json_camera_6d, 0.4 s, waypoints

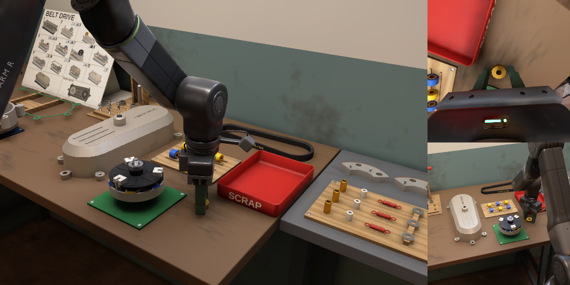R -25 123 855, -3 90 43, -7 43 -90, 44. Camera 497, 2 -90 -43
{"arm": {"position": [-0.025, 0.123, 0.855], "rotation": [0.997, 0.055, -0.053, -0.071, 0.431, -0.900], "gripper": 0.044}}

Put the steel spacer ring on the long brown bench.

{"arm": {"position": [-0.033, 0.049, 0.821], "rotation": [0.989, 0.089, -0.121, -0.147, 0.425, -0.893], "gripper": 0.044}}
